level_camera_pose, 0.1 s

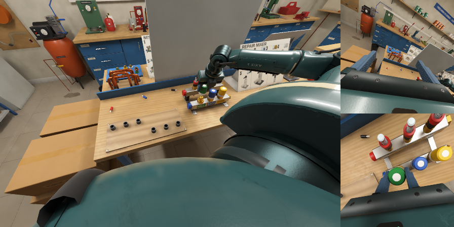R 178 378 498, -4 94 34, 99 0 11, 39. L -375 10 119, -16 23 96, 94 -25 22, 110. Base. Head -35 50. Camera 519, 0 76 65, 100 0 0
R544595374496594534599500511039 L406502280484523596594475522110 B500500500 E500500

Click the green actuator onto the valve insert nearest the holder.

R545597375496594534599501510029 E501500
